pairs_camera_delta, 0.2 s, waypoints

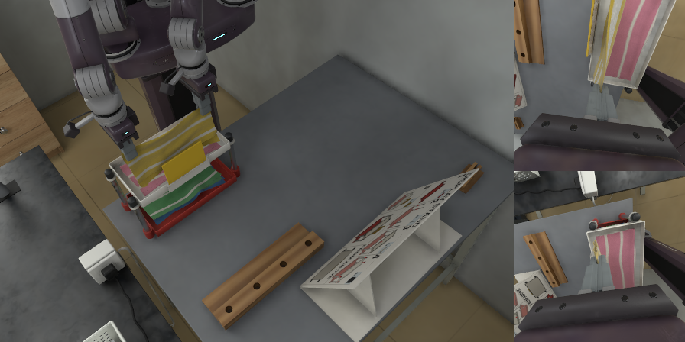R -299 -43 1064, 8 60 79, -64 -58 50, 3. L -133 -158 1139, 8 60 80, -64 -58 50, 3. Base. Camera 1122, -8 -60 -80

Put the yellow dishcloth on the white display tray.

R: position x=+1 y=+2 z=+2 rotation rx=-0.1 ry=+0.3 rz=+0.1 grip=-1 | L: position x=+0 y=+2 z=+2 rotation rx=+0.2 ry=+0.2 rz=+0.3 grip=-3 | base forward=+0 left=+0 turn_left=+0.0
